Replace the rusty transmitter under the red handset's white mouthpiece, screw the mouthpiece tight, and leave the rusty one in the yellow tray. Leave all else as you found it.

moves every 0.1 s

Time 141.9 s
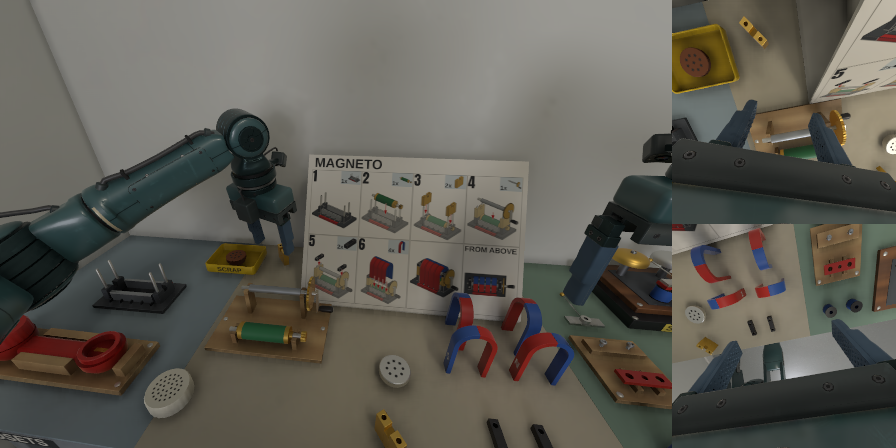C529 R577558307499600500599501488110e626523252 L471579361507599512585501448064e411551312

L542500464497512501500e515489507
Re500498500 L541500464497511501500e519493507
L542501464498511501500e520490507
L541501465498512501500e523487507
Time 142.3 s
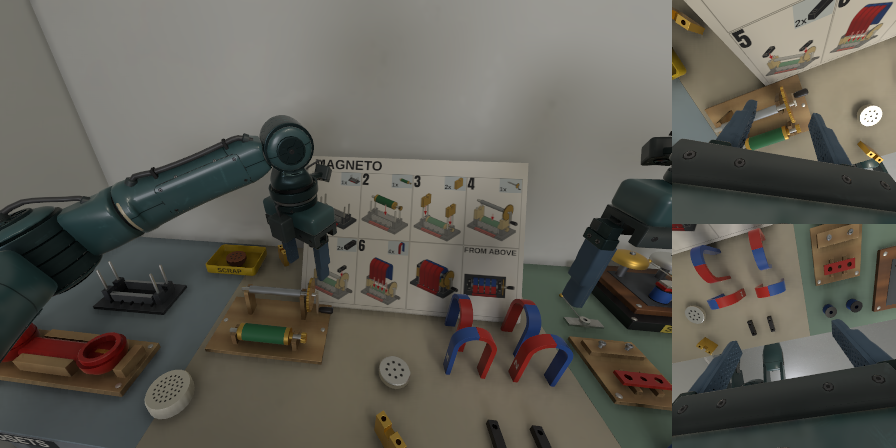C529 R577559307499600500599501488110e626523252 L488580345507599508575500434064e418547315

L541500465498512502500e527488507
L541501464498512502500e534496508
L541501465498511502500e537500507
L540507465497513502500e537501505
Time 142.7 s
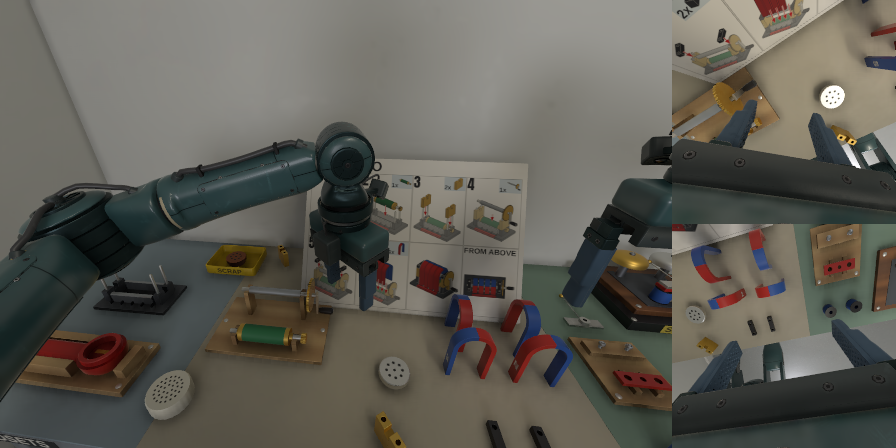C530 R578555303499600500599501488110e627519249 L507576327505600504563500422064e432541315

L538516467497514503500
L530526474498514502500
L522535481499513502500
L512534489499511502500
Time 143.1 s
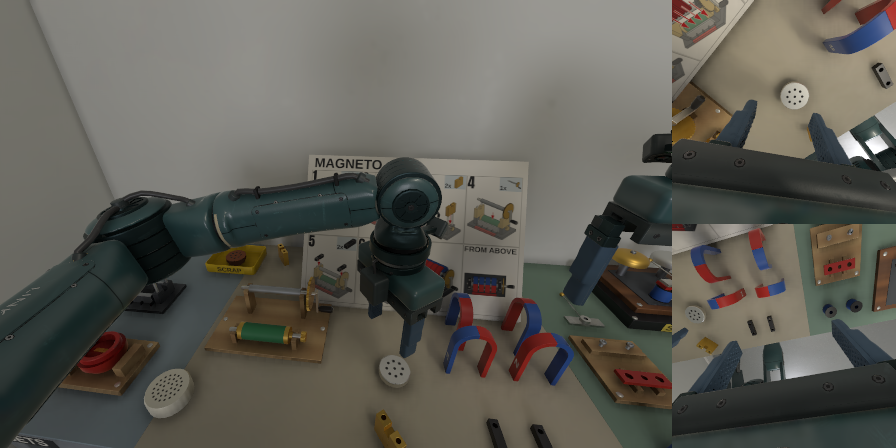C529 R577558307499600500599501489110e626523252 L519589319501600501546500411064e444548319

L505526495499507501500
L501514499
L499505500500501500500
hold
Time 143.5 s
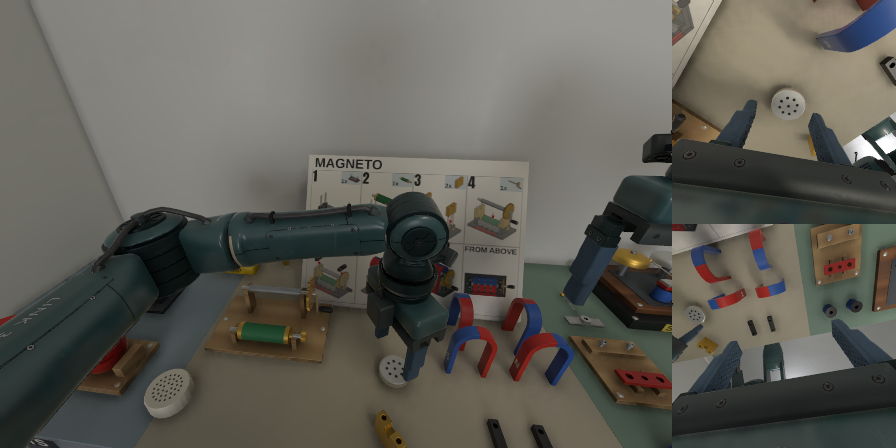C529 R577558307499600500599501489110e626523252 L520596318500600500540500408064e446552319

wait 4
L500499501
hold
hold
hold
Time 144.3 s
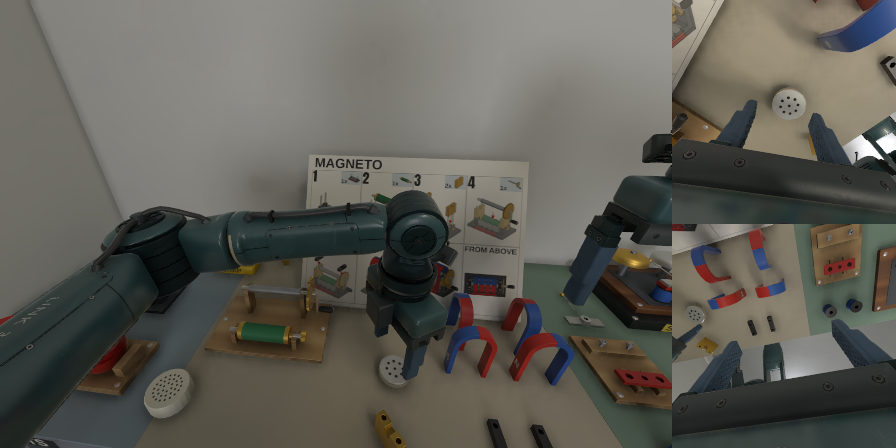C529 R577558307499600500599501488110e626523252 L520596318500600500540500408064e446552319

L501509497
L502518494
L502521495
L501517498
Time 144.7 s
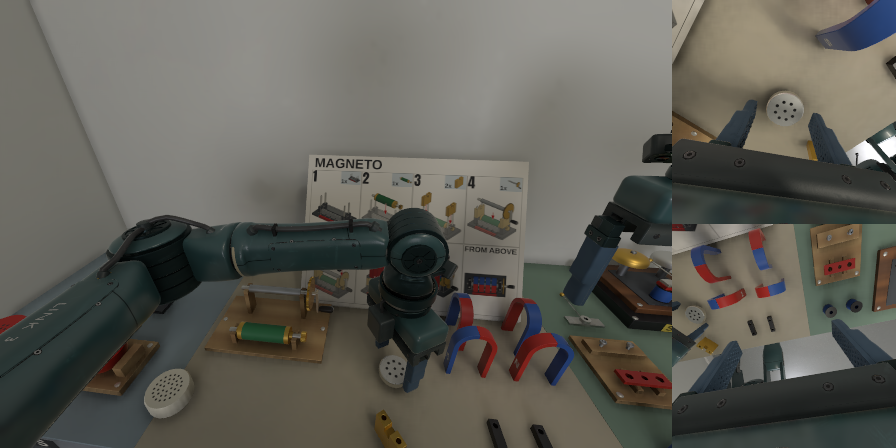C529 R577558307499600500599501488110e626523252 L521602317500600500540500408064e446555319

L500510499
hold
hold
L500500500500500500460
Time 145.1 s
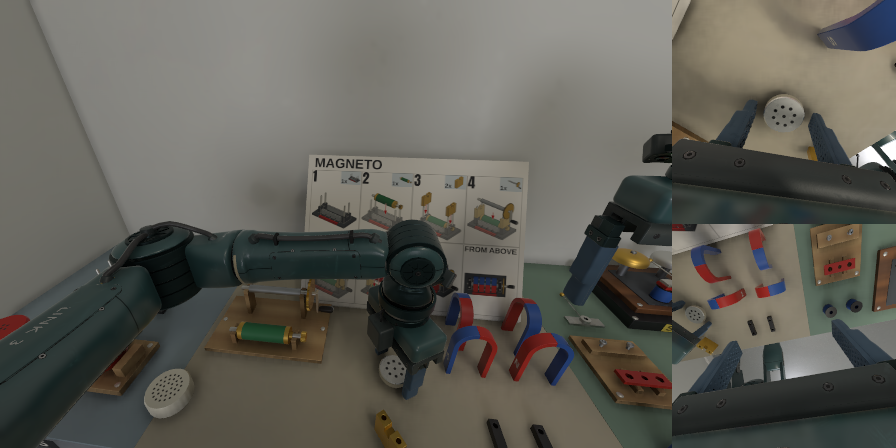C529 R577558307499600500599501488110e626523252 L521604316500600500540500408064e446556319

L500500500500500500460
L500500500500500500460
L500500500500500500460
L500500500500500500460
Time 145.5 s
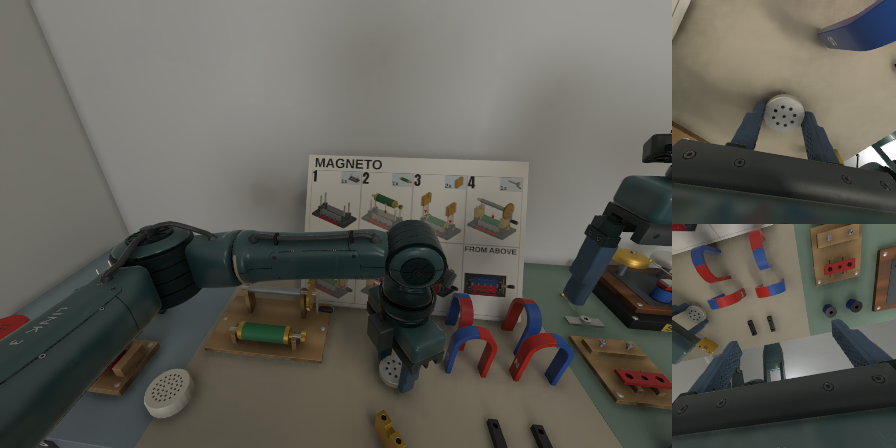C529 R577558307499600500599501489110e626523252 L521604316500600500540500408045e446556319

L500500500500500500490
L500500500500500500490
L500500500500500500490
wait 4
L500490500
L500480500
L500473500e501482501
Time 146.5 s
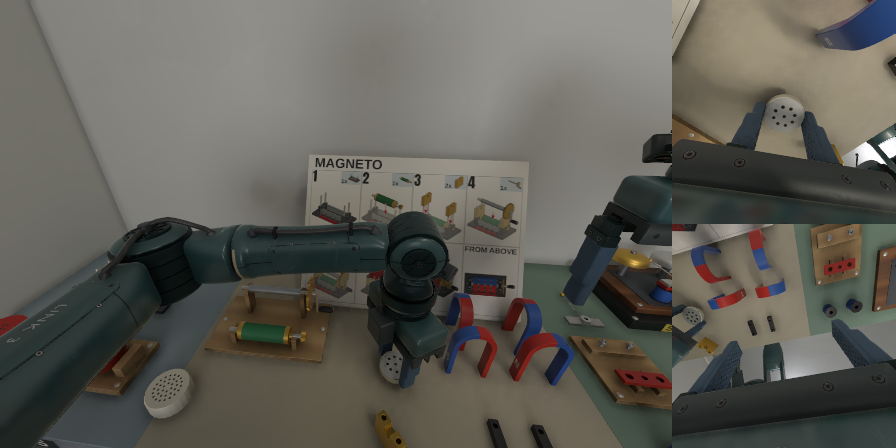C529 R577558307499600500599501488110e626523252 L521600316500600500540500408045e446554319

L498470500500499500500
L489467500500494500500
L477468501500490500500e479478500
L464475502500486500500e465476498
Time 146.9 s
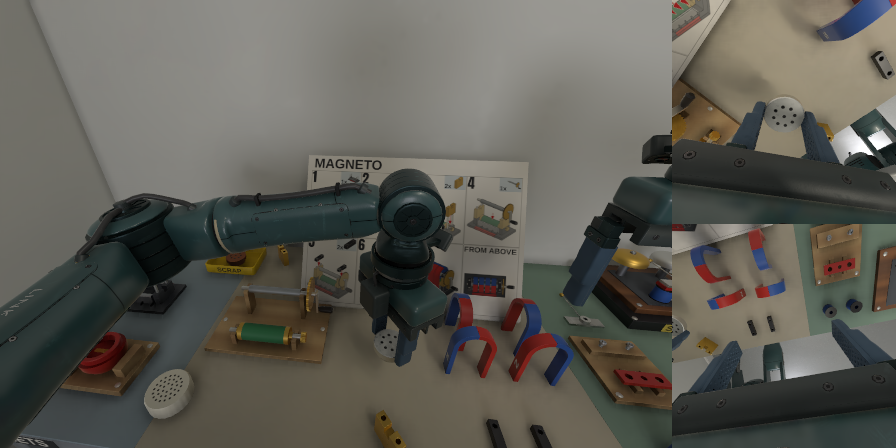C529 R577558307499600500599501488110e626523252 L516587317500600500547500412045e442546319

L455485502499484500500e455483495
L450494501499485500500
L448497502499487500500
L447500502500487501500
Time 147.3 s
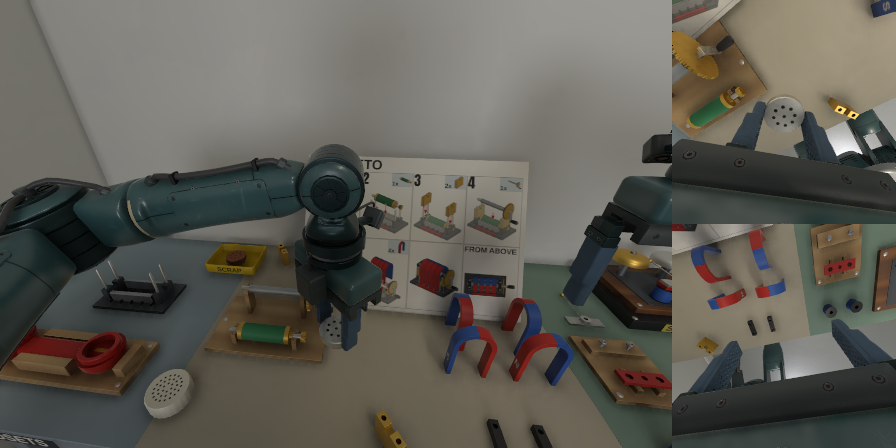C529 R577558307499600500599501489110e626523252 L496583317501600500565499424045e422542316

L447500502500487501500
L447500502500487500500
L446500502499488500500
L447500502499488501500
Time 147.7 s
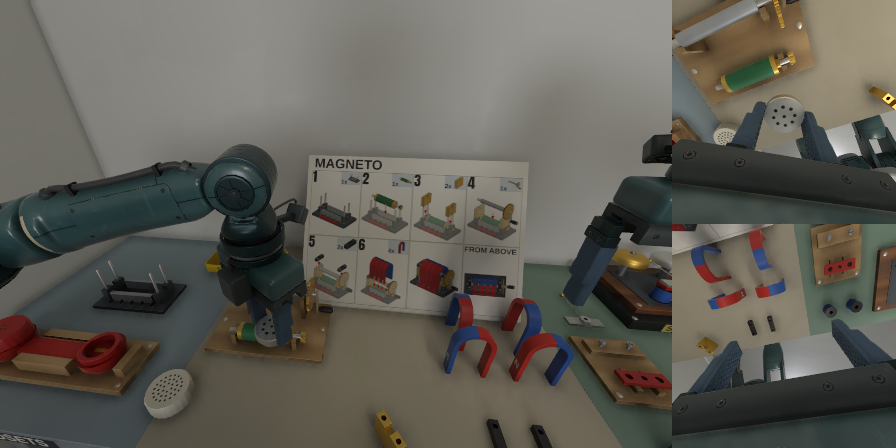C529 R577558307499600500599501489110e626523252 L473583318501600500578499437045e401545306

L447500502500487501500
L447500502500487500500
L447500502500488500500
L447500503500488501500e466501459
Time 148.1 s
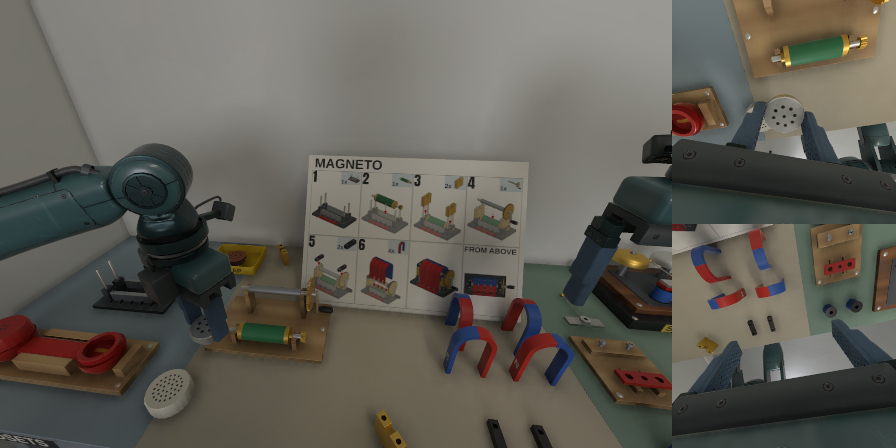C529 R577558307499600500599501489110e626523252 L451583318501600500588499453045e383547290

L447500503500487501500e471498458
L447500502500487500500
L447500502500487500500
L447501502500486501500
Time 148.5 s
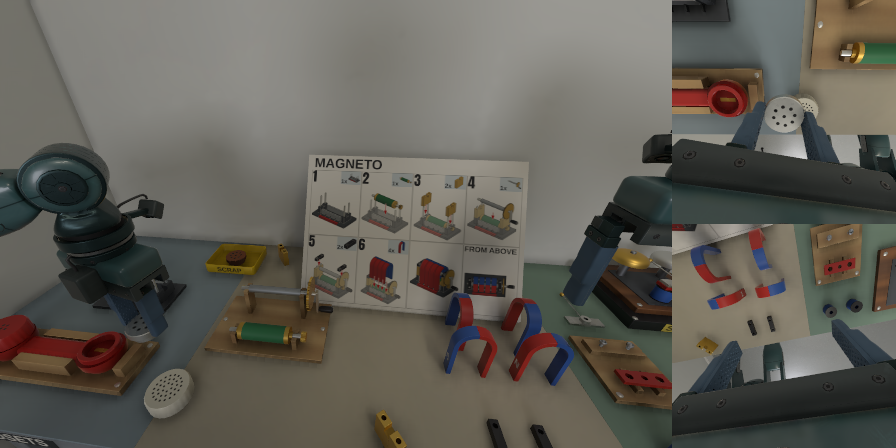C529 R577558307499600500599501488110e626523252 L428583319501600500595499470045e372547272

L451503502500485501500
L457507502500488500500
L467511502500492500500
L481514501500495501500
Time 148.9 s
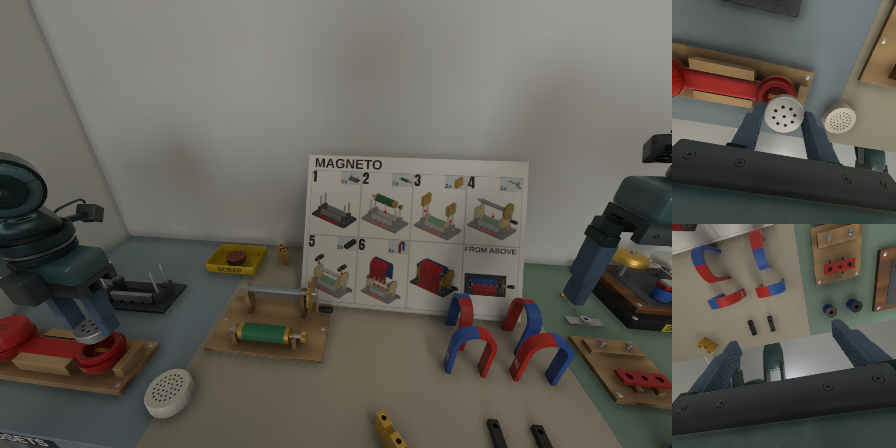C529 R577558307499600500599501489110e626523252 L410586319501600500599499487045e368548260

L494514500
L500508500
hold
hold
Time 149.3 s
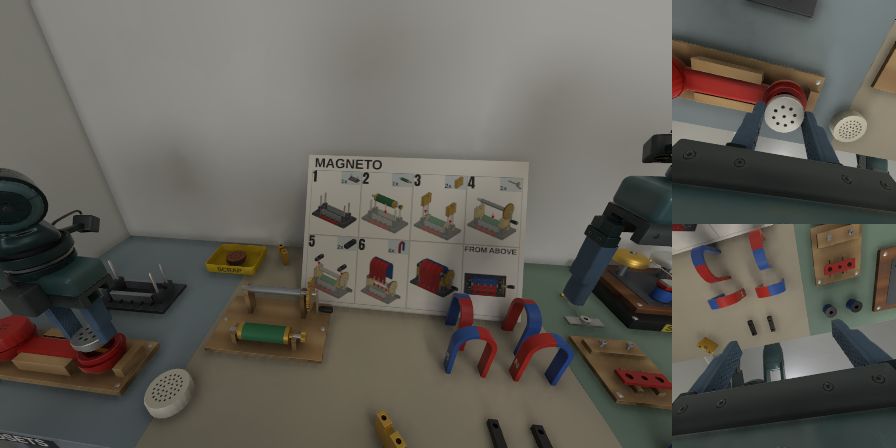C529 R577558307499600500599501488110e626523252 L409590319500600500599500489045e368548258

L500503499
L501506499
L501507500
L500507500
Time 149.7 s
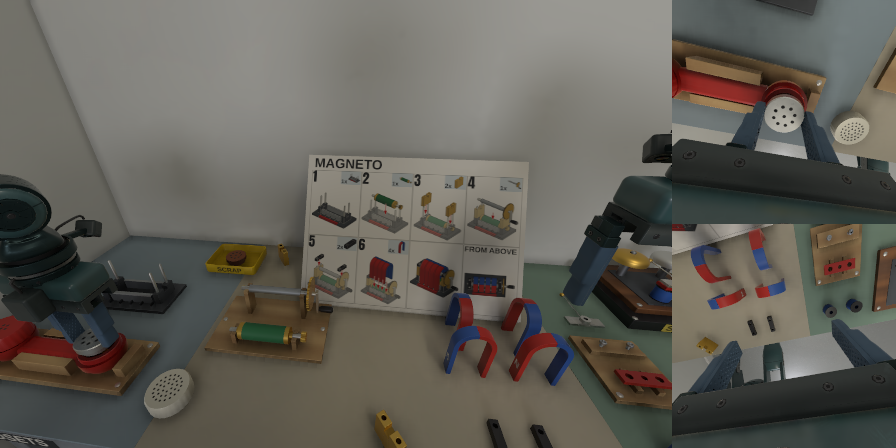C529 R577558307499600500599501488110e626523252 L409592319500600500599500489045e368548258

L500507500
L500506500
L500504500
hold
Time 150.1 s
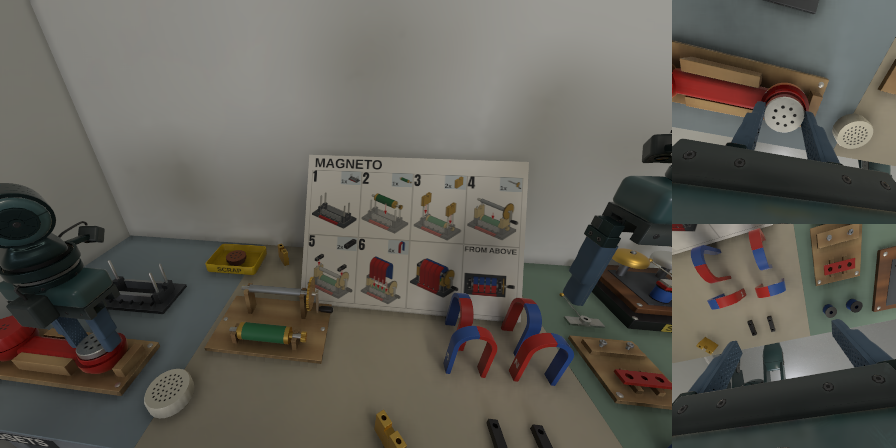C529 R577558307499600500599501489110e626523252 L409594319500600500599500489045e367549257

hold
hold
L500500500500500500513
hold
hold
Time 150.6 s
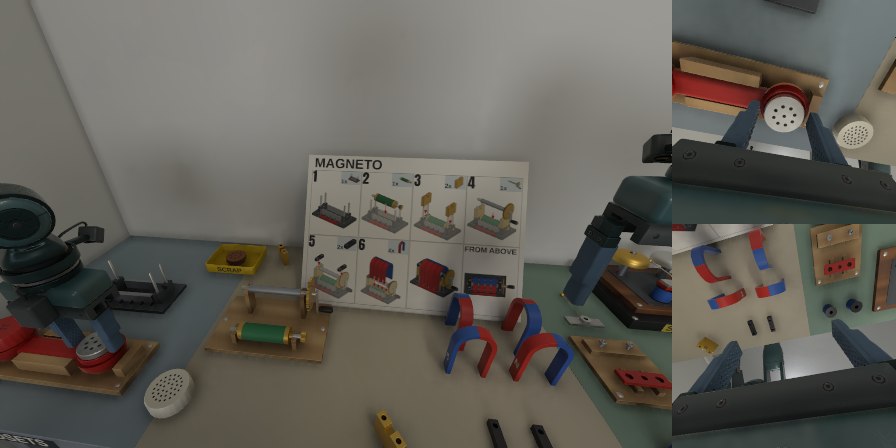C529 R577558307499600500599501489110e626523252 L409594319500600500599500489058e367549257

hold
L502496500
L504489499500499500500
L514486495500493500520
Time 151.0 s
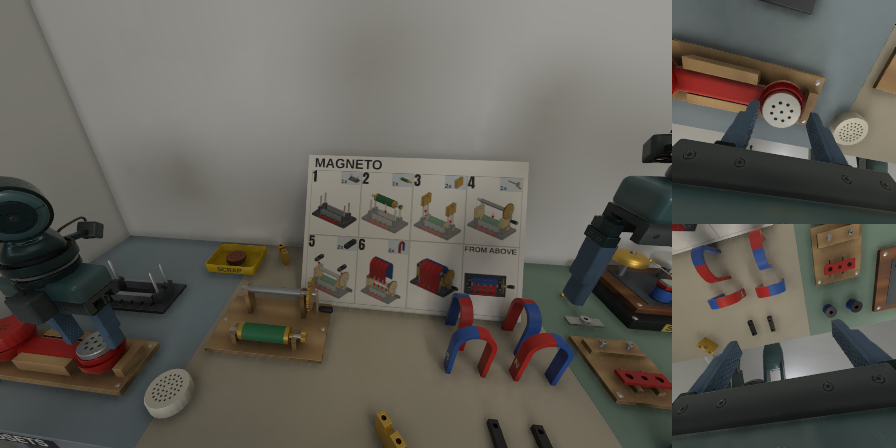C529 R577558307499600500599501488110e626523252 L410591319500600500600500491059e368549258

L528491489500484500500
L540496486500478499500
L545499484500475499500
L544503484500474499500
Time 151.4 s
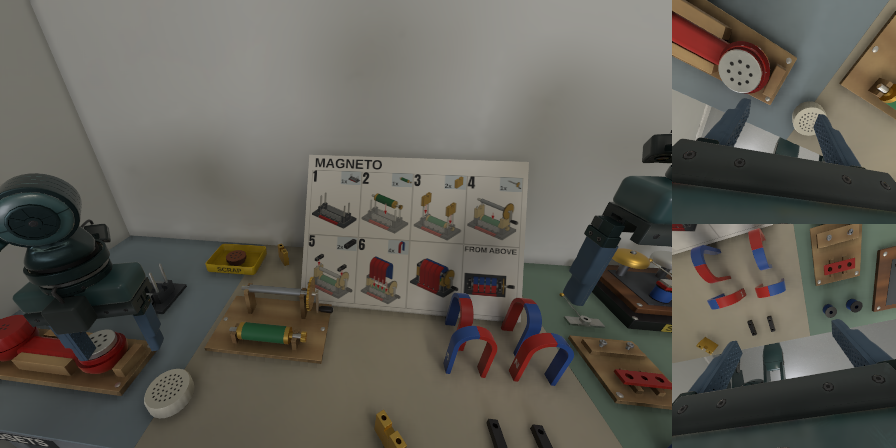C529 R577558307499600500599501488110e626523252 L427590313500600500597500522078e369548264

L542508484499473499500
L534512488499477499500
L521515493500484500500
L509513497500490500500
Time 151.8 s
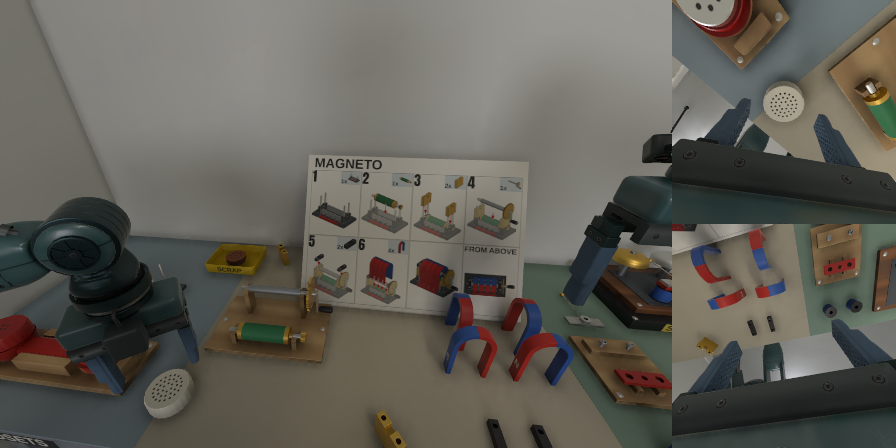C529 R577558307499600500599501489110e626523252 L439595309499600500587500549078e373550274

hold
L500501500
hold
L500500500
L500504500
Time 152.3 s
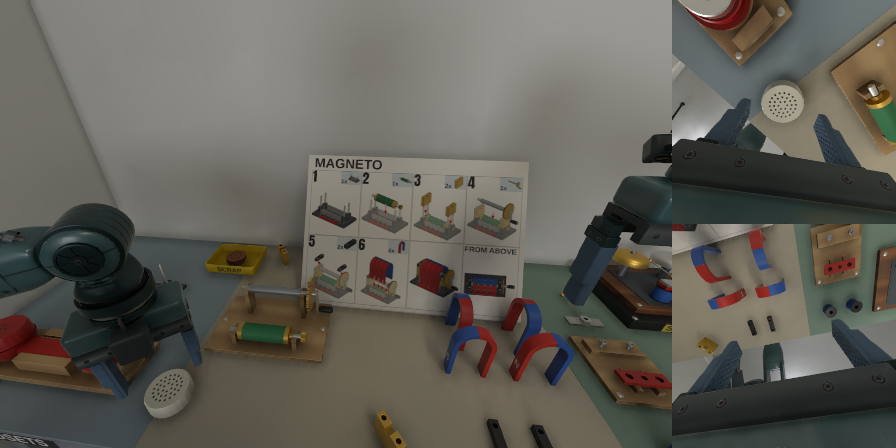C529 R577558307499600500599501489110e626523252 L439596309500600500586500551078e373550274

L499510499
L499516499
L500519499
L500518499
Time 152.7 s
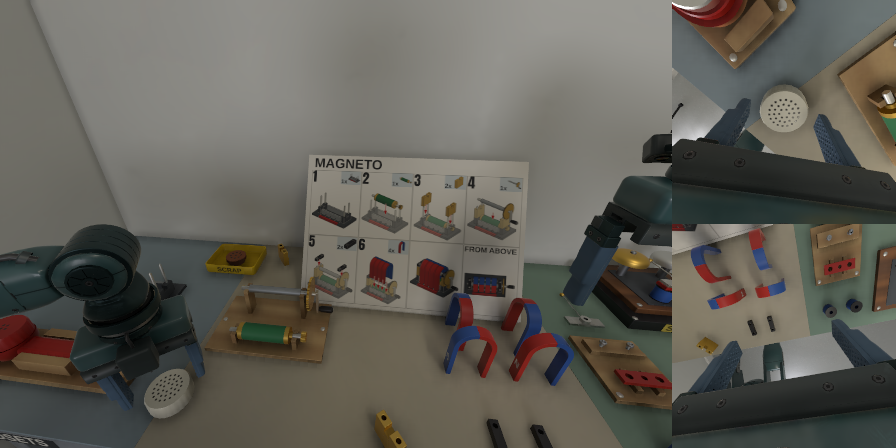C529 R577558307499600500599501488110e626523252 L439603308500600500586500551078e373552273

L500515500
L500510500
hold
hold
